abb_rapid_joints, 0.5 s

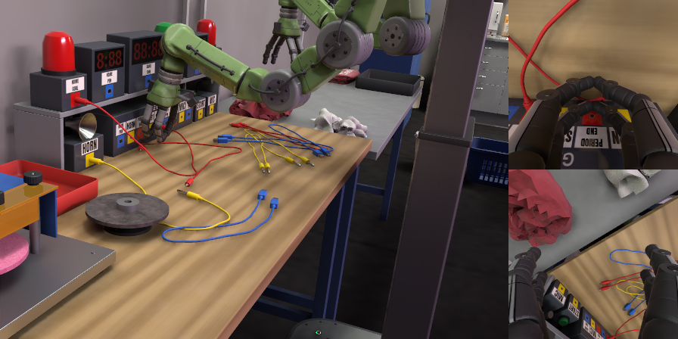R joints 29 -16 92 42 109 161 -70, 442 -400 189, 0 0 -100, -87 50 0, 126, tips 18 -74 147, 18 74 147, -18 74 147, -18 -74 147. L joints -6 12 22 75 138 120 55, 592 153 41, 21 0 -98, -2 100 0, 0, tips 18 6 147, 18 -6 147, -18 -6 146, -18 6 146. Torso joints 757. Base. Camera -148 1423 461, 32 -89 -32, -93 -37 9
T_ROB_R: MoveAbsJ [29.2,-16.4,91.8,41.7,108.7,160.6,-70.3], vmax, fine, tool0;
T_ROB_R: g_MoveTo 126.1;
T_ROB_R: Set_thumb [18.4,-73.8,146.7];
T_ROB_R: Set_index [18.4,73.7,146.7];
T_ROB_R: Set_middle [-18.4,73.7,146.7];
T_ROB_R: Set_ring [-18.4,-73.7,146.7];
T_ROB_L: MoveAbsJ [-5.6,12.0,22.3,75.1,137.7,120.1,55.4], vmax, fine, tool0;
T_ROB_L: g_MoveTo 0.0;
T_ROB_L: Set_thumb [18.4,6.3,146.5];
T_ROB_L: Set_index [18.4,-5.7,146.6];
T_ROB_L: Set_middle [-18.4,-6.5,146.4];
T_ROB_L: Set_ring [-18.4,5.8,146.3];
Set_torso [757.3];
Set_base [0.0,0.0,0.0];

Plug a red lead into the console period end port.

T_ROB_R: Set_index [18.4,73.6,146.7];
T_ROB_L: MoveAbsJ [-5.6,12.2,22.2,74.9,137.7,120.1,55.5], vmax, fine, tool0;
T_ROB_L: g_MoveTo 19.8;
T_ROB_L: Set_thumb [18.4,19.9,146.7];
T_ROB_L: Set_index [18.4,-20.0,146.7];
T_ROB_L: Set_middle [-18.4,-19.9,147.2];
T_ROB_L: Set_ring [-18.4,19.4,147.1];
Set_base [0.0,0.1,0.0];
